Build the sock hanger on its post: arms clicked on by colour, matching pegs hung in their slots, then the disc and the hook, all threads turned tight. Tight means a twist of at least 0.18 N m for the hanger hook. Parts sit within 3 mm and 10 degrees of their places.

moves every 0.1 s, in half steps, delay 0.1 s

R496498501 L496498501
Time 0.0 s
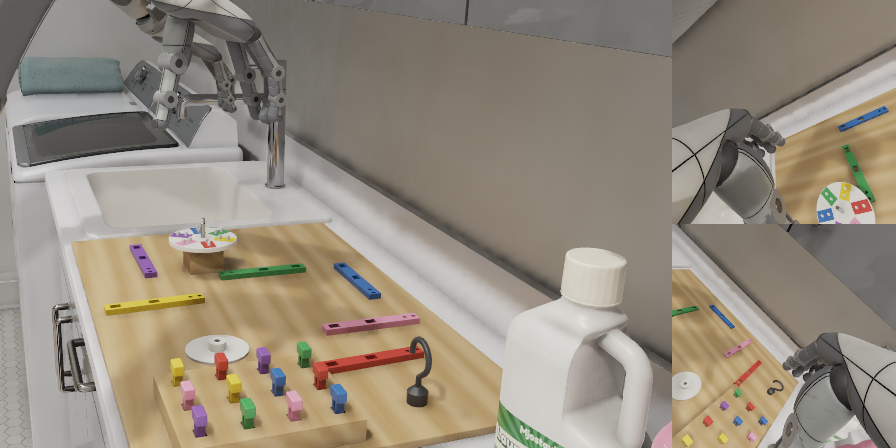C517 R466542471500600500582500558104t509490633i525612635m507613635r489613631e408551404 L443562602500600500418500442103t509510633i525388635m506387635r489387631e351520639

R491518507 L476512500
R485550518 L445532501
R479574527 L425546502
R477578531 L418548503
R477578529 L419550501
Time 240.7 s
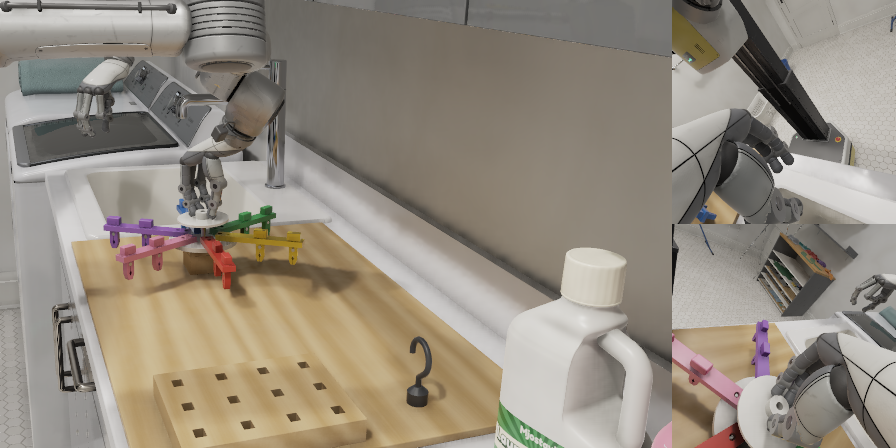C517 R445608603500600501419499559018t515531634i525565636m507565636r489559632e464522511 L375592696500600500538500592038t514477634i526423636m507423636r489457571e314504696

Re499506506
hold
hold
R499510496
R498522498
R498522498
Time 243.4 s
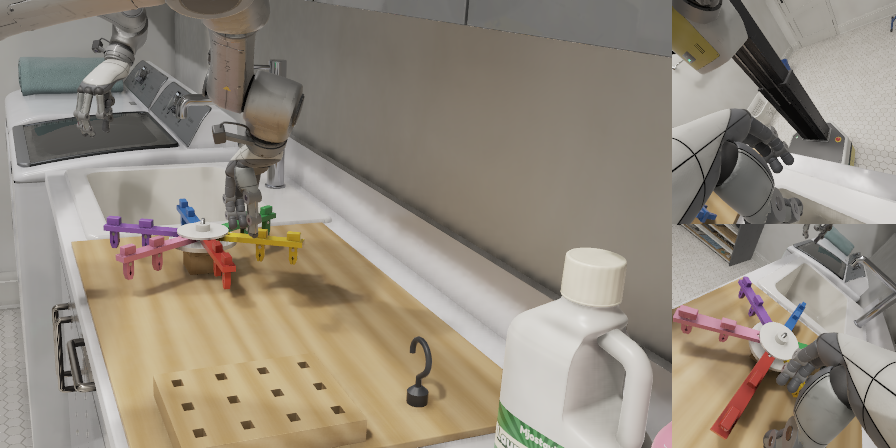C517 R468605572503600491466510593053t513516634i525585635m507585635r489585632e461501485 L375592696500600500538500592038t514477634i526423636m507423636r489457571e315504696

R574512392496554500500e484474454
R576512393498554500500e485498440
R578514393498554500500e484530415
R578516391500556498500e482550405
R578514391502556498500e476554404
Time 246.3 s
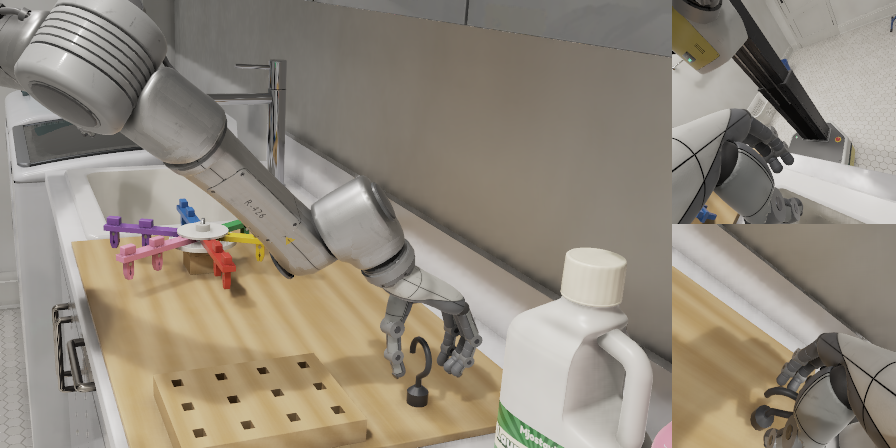C517 R530623488500600500594500535050t513518634i525584635m507584635r489584632e444526435 L375592696500600500538500592038t514477634i526423636m507423636r489457571e315504696

R498526500t501504500i500495500m500495500r500495500e509520511
R498510500i500495500m500495500r500494500e505512507
R496504500t500503500i500495500m500495500r500494500e505506507
Rt500503500i500495500m500495500r500494500
Rt500503500i500495500m500495500r500494500
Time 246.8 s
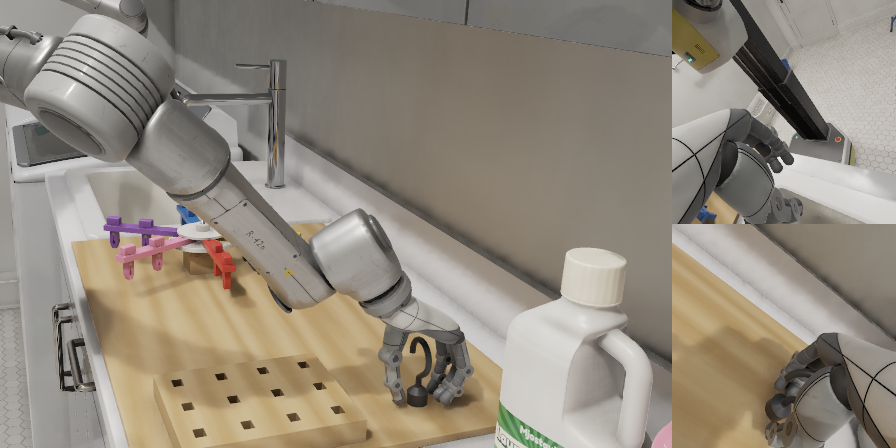C517 R529631488500600500593500536036t514524634i525575635m507576635r489575632e445531437 L375592696500600500538500592038t514477634i526423636m507423636r489457571e314504696

Rt500503500i500495500m500495500r500494500
Rt501503500i500495500m500495500r500494500
Rt501504500i500495500m500495500r500494500
Rt501504500i500495500m500495500r500494500
Rt500499500i500495500m500495500r500494500
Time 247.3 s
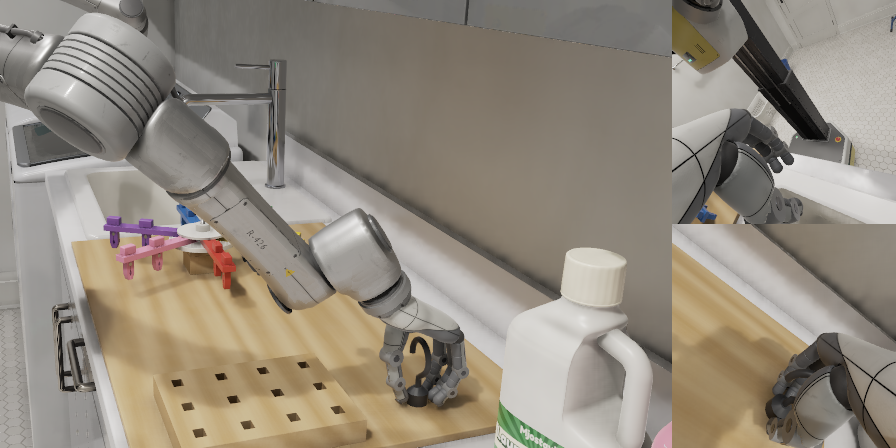C517 R529631488500600500593500536024t515528634i525568635m507568635r489565632e445531437 L375592696500600500538500592038t514477634i526423636m507423636r489457571e315504696

Rt500504499i500498499m500499499r500498500
Rt501512497i499495498m500498498
Rt502519495i498492496m500496497
Rt502518495i498491497m500495498
R498496498t501517496i499489497m499493498
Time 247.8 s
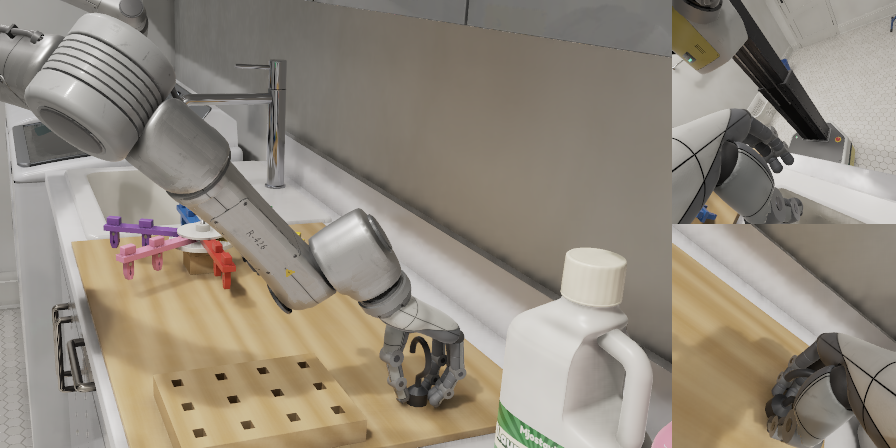C517 R529631488500600500593500536020t515530633i525566635m507567635r489561632e445531437 L375592696500600500538500592038t514477634i526423636m507423636r489457571e314504696

R498486498t501517496
R496474501498496500500t501517496
R488460517494478501500t501517495i498489496
R476450531490460503500t501517495
R464456548488446502500t501517495
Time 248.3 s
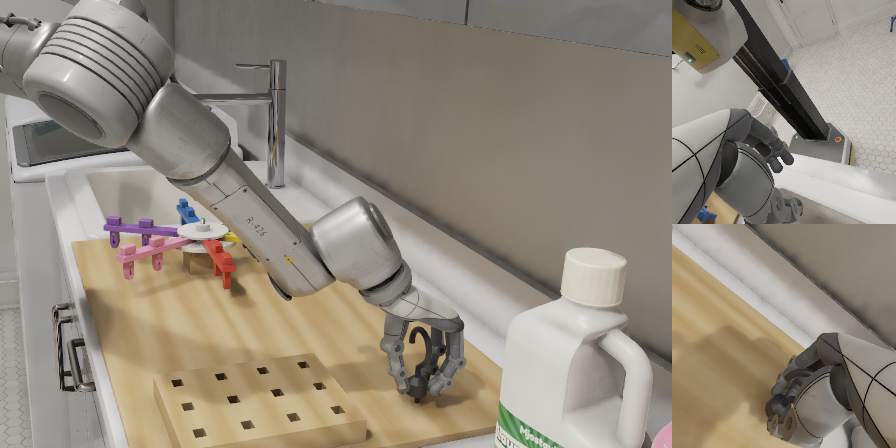C517 R529626489500600498591501542020t515531634i525566636m506567636r489561632e445526437 L375592696500600500538500592038t514477634i526423636m507423636r489457571e314504696

R454470561486438502500t501517495
R449480566486436500500t501517495e527440556
R447484568486436500500t501517495e522460547
R443488569488434499500t501517495e516484532
R441488571488434499500t501517495e513498524
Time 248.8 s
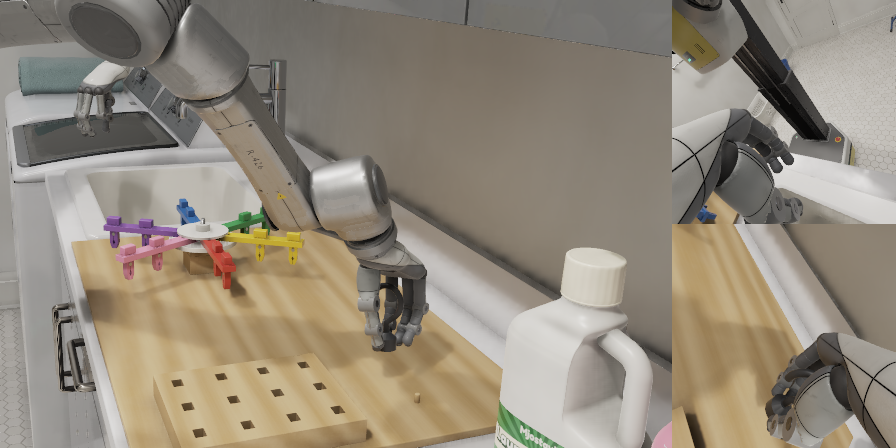C517 R518619504504599487556509582020t515530634i525566635m506566635r489561632e450510447 L375592696500600500538500592038t514477634i526423636m507423636r489457571e315504696

R441488567490434497500t501517495e513504522
R443486567492434497500t501517495
R445486570493434495500t500517495
R443488569495434495500t500517495
R445488566497436496500t500517495
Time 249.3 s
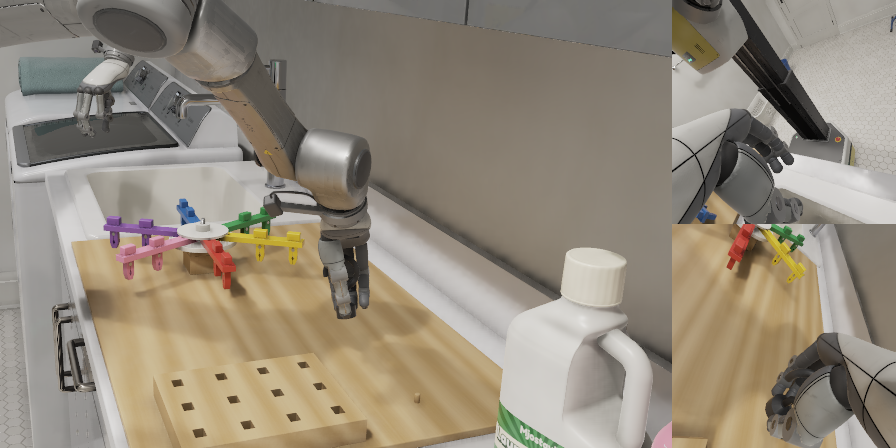C517 R505615522517597484500516599020t515530634i525566635m506566635r489561632e452510451 L375592696500600500538500592038t514477634i526423636m507423636r489457571e315504696

R446488564496436498500t500517495e520510537
R446486564498434498500t500517495
R448486564500434498500t500517495
R448488562500436500500t500517495m501494497
R448488562500436502500t500517495i498490497e525518558
